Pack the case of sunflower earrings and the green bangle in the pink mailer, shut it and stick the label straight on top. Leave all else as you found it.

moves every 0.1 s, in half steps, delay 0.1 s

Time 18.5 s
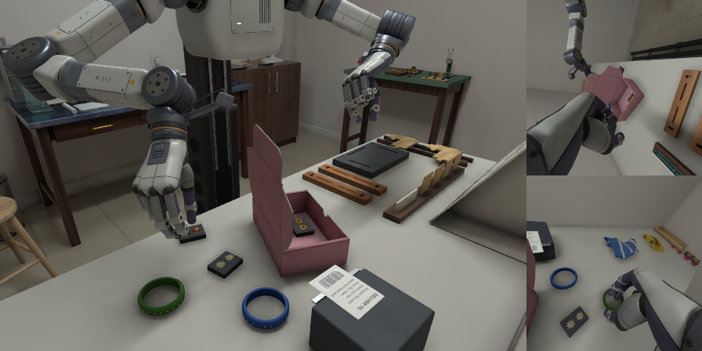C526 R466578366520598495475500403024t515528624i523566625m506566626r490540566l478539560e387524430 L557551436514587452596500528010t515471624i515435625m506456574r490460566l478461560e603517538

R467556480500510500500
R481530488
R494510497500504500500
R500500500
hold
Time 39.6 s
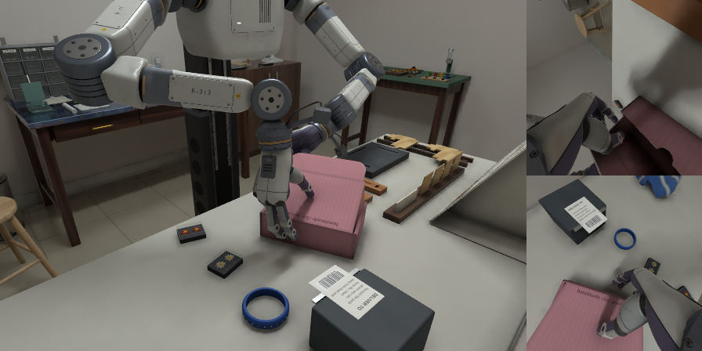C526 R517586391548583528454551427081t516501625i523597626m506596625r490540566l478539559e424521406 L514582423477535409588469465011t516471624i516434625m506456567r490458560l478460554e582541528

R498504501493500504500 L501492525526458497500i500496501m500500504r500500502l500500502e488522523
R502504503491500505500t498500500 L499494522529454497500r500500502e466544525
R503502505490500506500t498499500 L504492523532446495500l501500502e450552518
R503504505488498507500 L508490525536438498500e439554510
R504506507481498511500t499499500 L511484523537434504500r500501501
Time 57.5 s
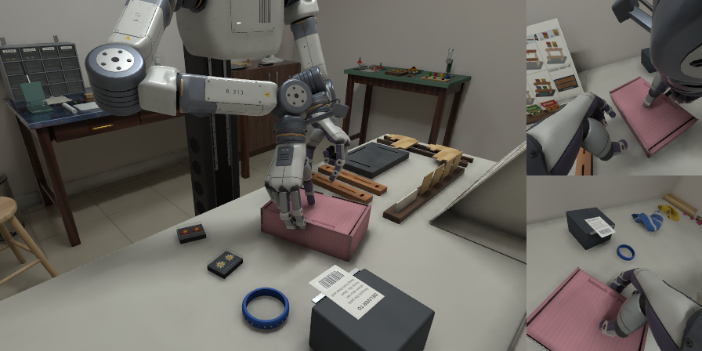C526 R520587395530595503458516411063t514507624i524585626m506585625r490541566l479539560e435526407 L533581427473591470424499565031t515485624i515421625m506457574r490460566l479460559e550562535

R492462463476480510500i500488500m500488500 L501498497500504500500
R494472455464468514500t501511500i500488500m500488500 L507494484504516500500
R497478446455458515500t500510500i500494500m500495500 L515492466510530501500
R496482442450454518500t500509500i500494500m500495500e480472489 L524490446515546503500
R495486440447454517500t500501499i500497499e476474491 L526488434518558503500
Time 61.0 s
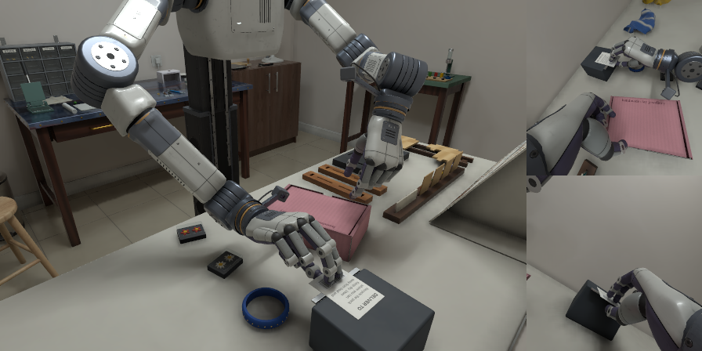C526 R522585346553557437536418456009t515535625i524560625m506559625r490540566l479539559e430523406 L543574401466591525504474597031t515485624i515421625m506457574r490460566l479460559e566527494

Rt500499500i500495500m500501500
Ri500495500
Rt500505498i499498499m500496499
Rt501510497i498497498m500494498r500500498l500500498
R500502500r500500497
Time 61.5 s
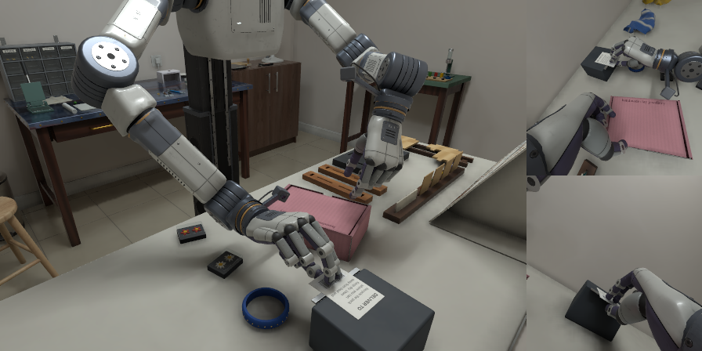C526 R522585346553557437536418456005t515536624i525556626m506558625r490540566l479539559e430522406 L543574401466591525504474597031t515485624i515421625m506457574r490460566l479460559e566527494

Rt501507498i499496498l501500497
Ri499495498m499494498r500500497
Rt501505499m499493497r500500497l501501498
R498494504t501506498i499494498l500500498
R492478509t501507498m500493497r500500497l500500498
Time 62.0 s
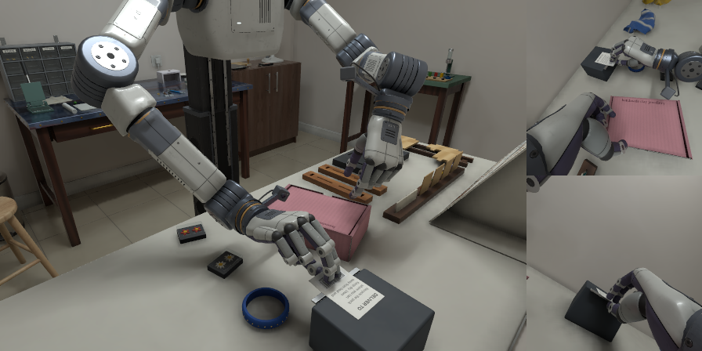C526 R522584346553557437536418456000t515541623i523556625m506557625r490540562l479540556e430522405 L543574401466591525504474597031t515485624i515421625m506457574r490460566l479460559e566527494

R486464515l500500498 L500500500
R483456522r500501497l500501498e464468493
R483454519l500501498e468468493
R485458518t500507497l500501498
R483466526498498501500r499501499
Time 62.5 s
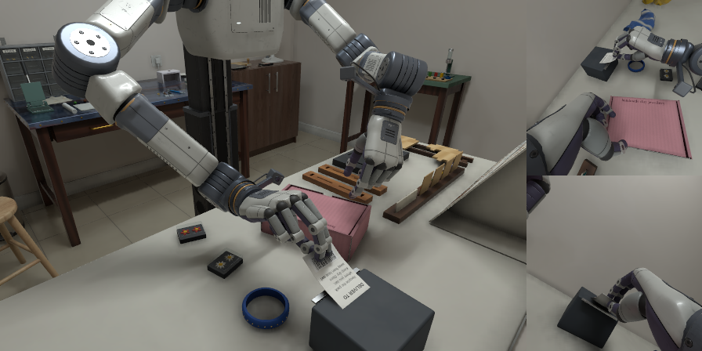C526 R519576350553557437536418456000t515542623i523554624m507554624r490541558l479540553e423516404 L543574401466591525504474597031t515485624i515421625m506457574r490460566l479460559e566527494

R478474541500494500500l500501499
R472484563500490500500
R470494584500484500500t500507498i500497499r500501499
R487504598500482500500e473494509
R511508602500480500500e493502504
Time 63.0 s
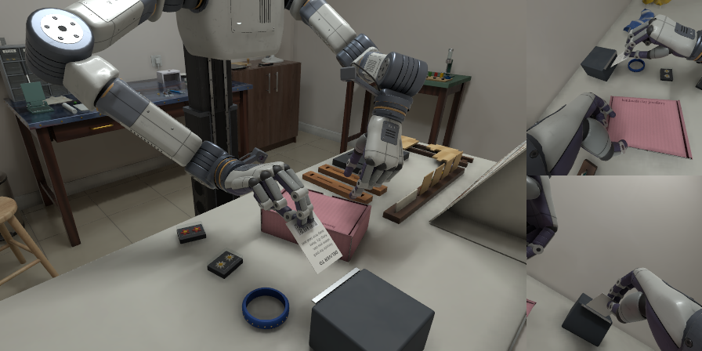C526 R513570363557557441539418459000t515542623i523554624m507554624r490542557l478542551e412512406 L543574401466591525504474597031t515485624i515421625m506457574r490460566l479460559e566527494

R532508602500480500500e508512502
R539510602500482500500e515522503
R539508598500482500500e522524501
R539508598500482500500e523524500
R530506584500484500500
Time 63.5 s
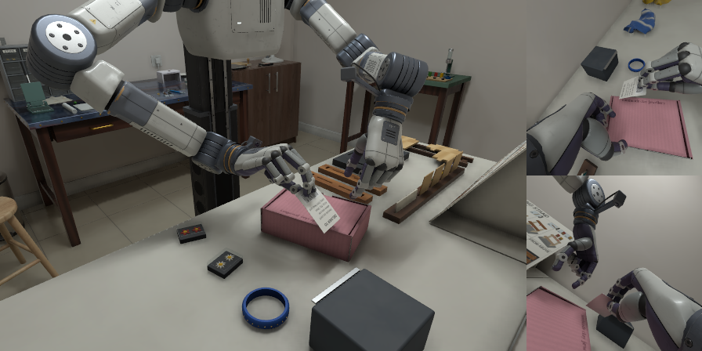C526 R520572390565557451546418466000t515542623i524554624m507554624r490542556l478542551e413515407 L544574401466591525504474597031t515485624i515421625m506457574r490460566l479460559e566527494

R520506570502488499500
R507502544500492500500
R503502521
R500500504
hold
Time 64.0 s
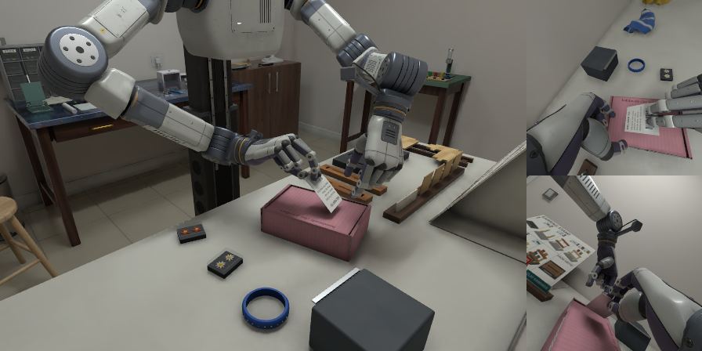C526 R524573405570557457549418470000t515542623i524554624m507554624r490542556l478542551e416519407 L543574401466591525504474597031t515485624i515421625m506457574r490460566l479460559e566527494

hold
R498518504502498499500
R495534507502496499500 L498502501
R492540509 L487512510e507506508
R488538507 L475524517500498500500e514510515
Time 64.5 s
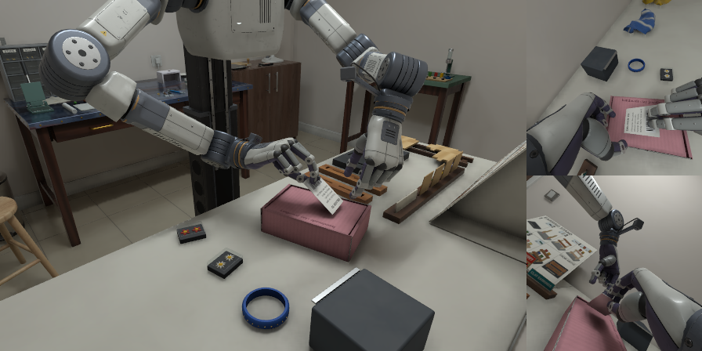C526 R524576406570557458549418470000t515542623i524554624m507554624r490542556l478542551e416520408 L543574401466591525504474597031t515485624i515421625m506457574r490460566l479460559e566527494

R486536508 L469530523e516510519
R486532508 L467532524e513510518
R490520506t499507498i499498500m499495498r500501499 L471530522e508512514
R497508502 L475530517
L486526508
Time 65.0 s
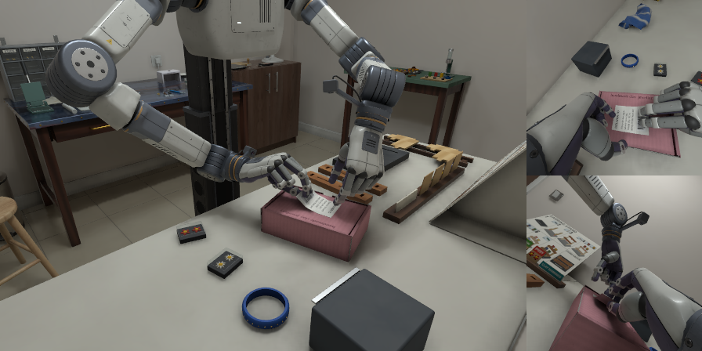C526 R521584408571557458549418470000t515542623i524554625m506554624r490542556l478542551e417524410 L536581406466591525503474597031t515485624i515421625m506457574r490460566l479460559e569529498

Rt500506498m500497498 L495526503
R500498500t500502499i500499499m500499499 L501518502502500499500
R500498500t500499500i500502500m500501500
Rt500497500i500504500m500503500
Rt500495500i500506500m500505500 Li500497501
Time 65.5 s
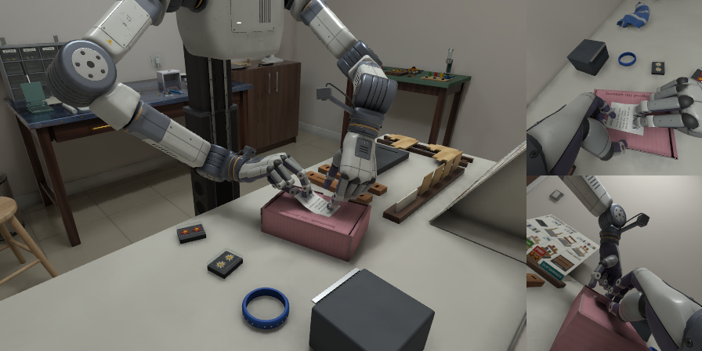C526 R521584408571557458549418470000t514542624i523555625m506554624r490543556l478542551e417524410 L534584406466591524503476597029t515485624i515424625m506457574r490460566l479460559e568531499

Rt501491500m500506500r500500503l501498502 Li500496501
Rt501491500m500504501r500499504l501497503 Li500495501
Rt501492500m500503501r500498507l500498506
Rr500499504l500500504 Li499494501
R498500501t501495501r500501504l500500503
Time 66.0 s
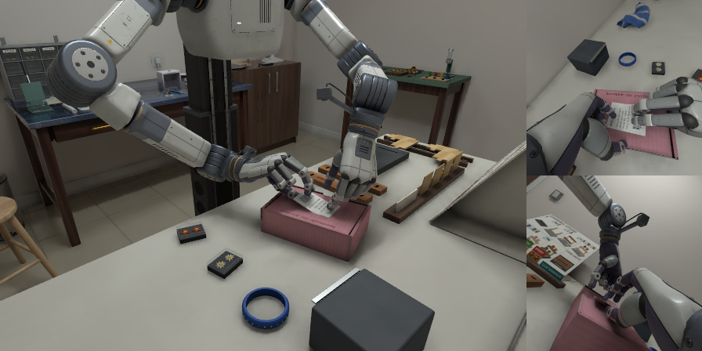C526 R521584408571557458549418470013t515533624i523561625m506561625r490542560l479539554e417524410 L535584406466591524502476597029t515485624i516424625m506457574r490460566l479460559e568531499

R497500502r500500502l501500502 Li499493501
R493502504r500500502 L500510504
R490502506l500500502 Li499492500
R484504509r500499501
R481504511r500499501l500500501 Li498492500
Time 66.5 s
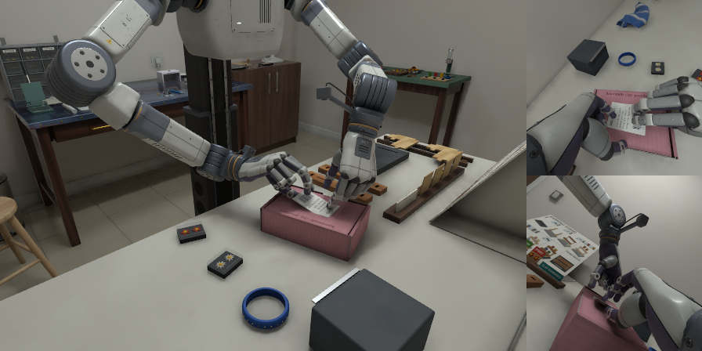C526 R520584408571557458549418470014t515531624i523561625m506561625r490542564l479539558e417524410 L534584406466591524503475597029t515485624i516424626m506457574r490460566l479460559e569531499

R479504512t500497501r500499501 Li498491500
R478502513r500499501 Li497490500
R476502514e490492499
R482502508t499497501 Li497489500
hold
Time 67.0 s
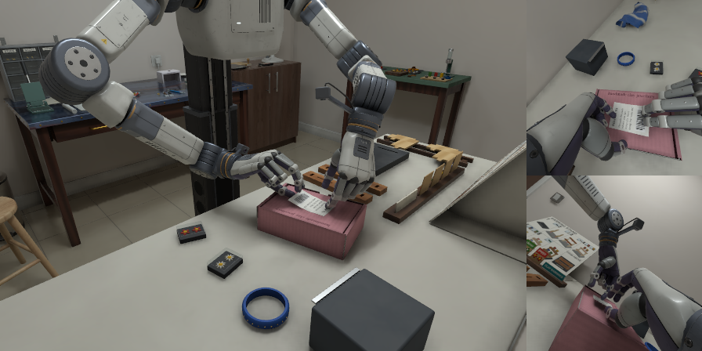C526 R515584411571557458549418470014t516532624i523561625m506561625r490540566l478539559e414523410 L534584407466591524503475597030t515485624i515423625m506457574r490460566l479460559e568531499

Li498490501
Li498489501
hold
hold
hold
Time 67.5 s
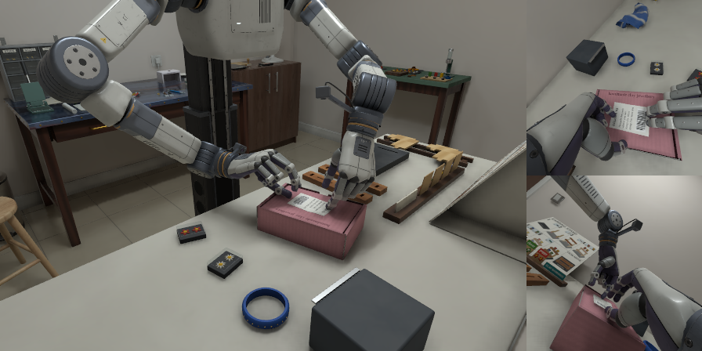C526 R514584412571557458549418470014t515532625i523561625m506561625r490540566l478539559e414522410 L534584407466591524503475597031t515485624i515421626m506457574r490460566l479460559e569531499

hold
Li498493499
hold
Rt499498500
R497496499t499487500i500510500m500510500 Li498494500
R487476505t499480500i500514501m500514500 Li498495500
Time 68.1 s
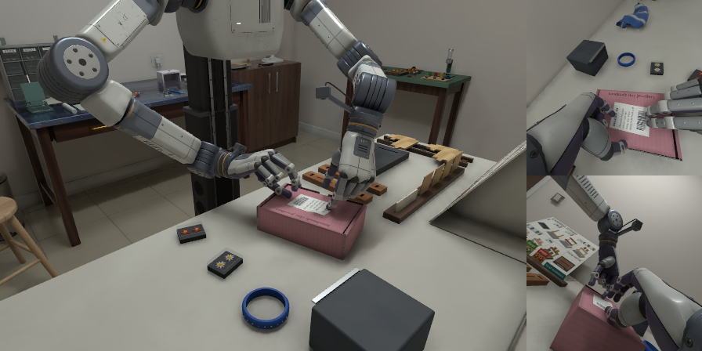C526 R514584412571557458549418470014t515532624i523561625m506561625r490540566l478539559e414522410 L534584407466591524503476597031t515485624i515420625m506457574r490460566l479460559e569531499

R474454515t500479499 L504508502
R457438525t500489499 L504496502
R448434530t501501500 L500488504i499496500
R452442528t501506500 L488486507
R466458522 L478492510i502505500
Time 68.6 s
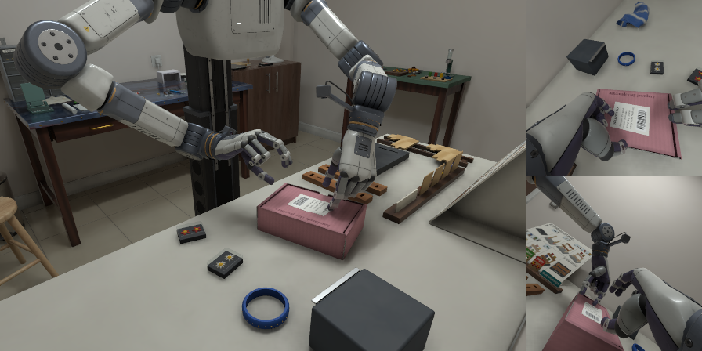C526 R506572417570558458549418470047t514512624i523574626m506575625r490540566l479539559e403514411 L534583407466591525503474597033t515485624i513416625m506457574r490460566l479460559e569531499

R484478512t500503500 L477504511i502506500
L483512507
L492516502
L497516499
L500512500
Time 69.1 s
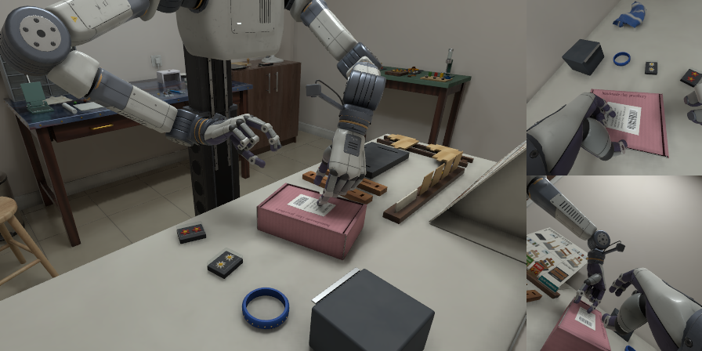C526 R502567420571557458549418470042t515518624i523574626m506575625r490540566l478539559e399510412 L530584409467591525503474596031t515485624i515421625m506457574r490460566l479460559e569533500

L499504503
L498492504
L494484506
L486486508
L480494514
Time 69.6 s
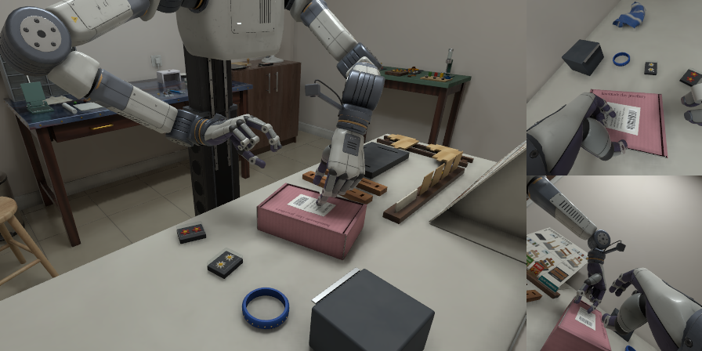C526 R502567419571557458549418470042t515518624i523574626m506575625r490540566l479539559e399510412 L529583409467591525503474597030t515485624i515422625m506457574r490460566l479460559e569533500

L477504516
L484510512
L492518507
L498518501
hold
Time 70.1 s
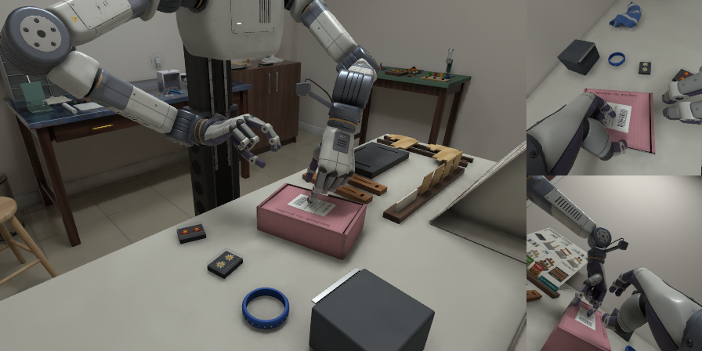C526 R502567420571557458549418470042t515518624i523574626m506575625r490540566l478539559e399510412 L525584412467591525503474597030t515485624i515422625m506457574r490460566l479460559e569535502

L499504503
L498492504
L494484506i499498501
L485484511
L479494515i499500500
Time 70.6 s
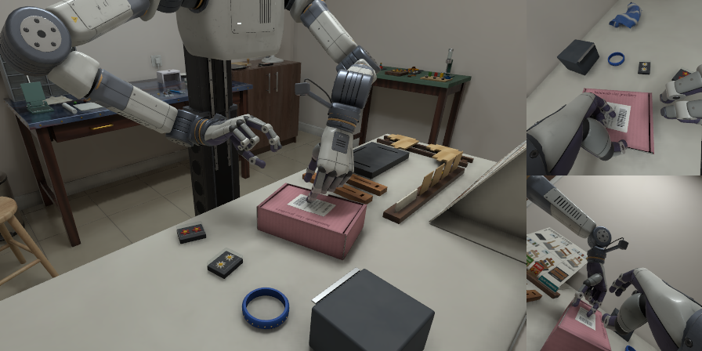C526 R502567419571557458549418470042t515518624i523574626m506575625r490540566l479539559e399510412 L524583413467591525503474597031t515485624i515421625m506457574r490460566l479460559e569535502

L477504516i500501499e501504506
L484510512
L492516507
L497520502
L500512500
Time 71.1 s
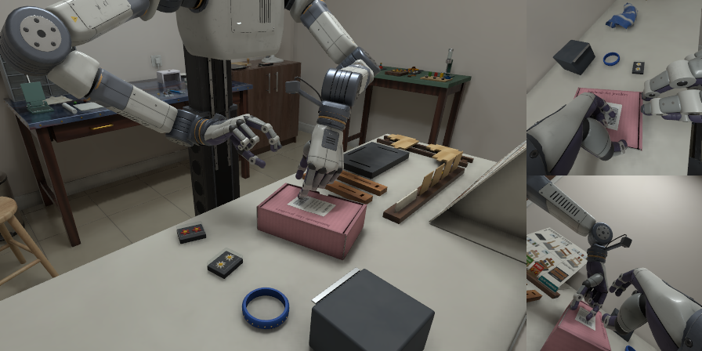C526 R502567419571557458549418470042t515518624i523574626m506575625r490540566l479539559e399510412 L520584416467591525503474596030t515485624i515422625m506457574r490460566l479460559e569536504

L501498502i500499501
L501472502i500498501
L503450498
L509438492
L524446486
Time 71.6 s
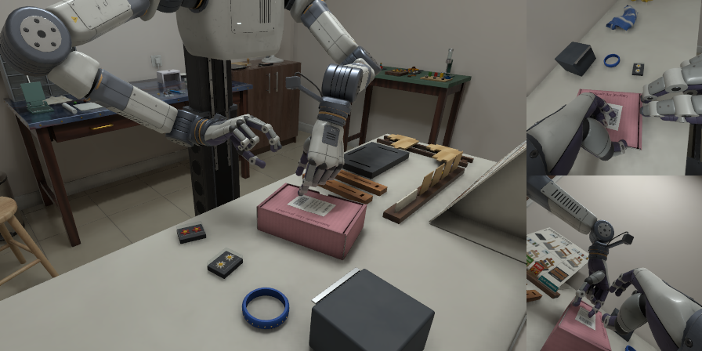C526 R502567419571557458549418470042t515518624i523574626m506575625r490540566l479539559e399510412 L520579416467591525503474597030t515485624i515422625m506457574r490460566l479460559e570535503

L549456469
L566468459
L574472452
L577472453
L575472454
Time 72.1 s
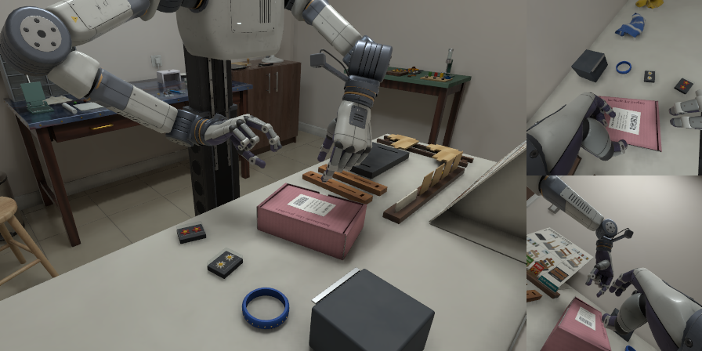C526 R502567419571557458549418470042t515518624i523574626m506575625r490540566l478539559e399510412 L533569408466591526503474596030t515485624i515421625m506457574r490460566l479460559e572527498

L568474458e505446469
L558480464e507442473
L547484470e505450476
L526492485
hold
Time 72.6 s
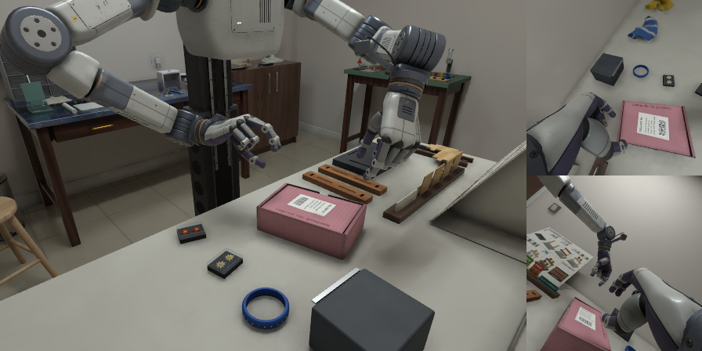C526 R502567419571557458549418470042t515518624i523574626m506575625r490540566l479539559e399510412 L549563398466591526503474596030t515485624i515421625m506457574r490460566l479460559e573514491

hold
hold
L500500500
hold
hold
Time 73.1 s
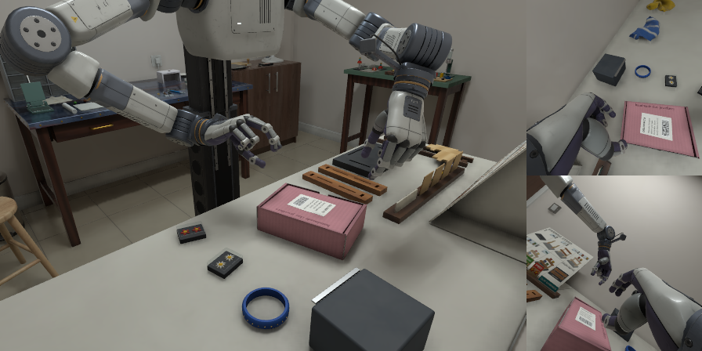C526 R502567420571557458549418470042t515518624i523574626m506575625r490540566l478539559e399510412 L550562397466591525503474596030t515485624i515421625m506457574r490460566l479460559e573513491

hold
hold
hold
hold
hold
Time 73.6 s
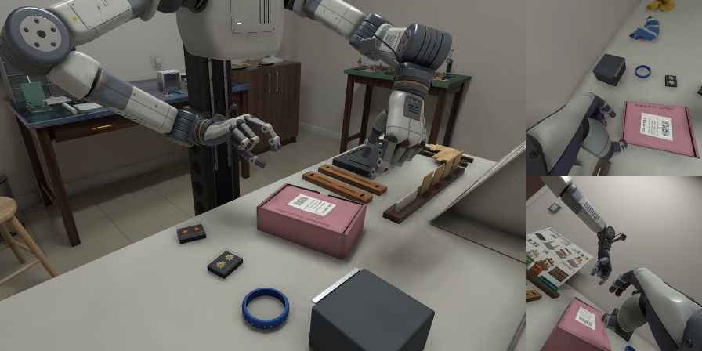C526 R502567420571557458549418470042t515518624i523574626m506575625r490540566l478539559e399510412 L550562397467591525503474596030t515485624i515421625m506457574r490460566l479460559e573513491

done
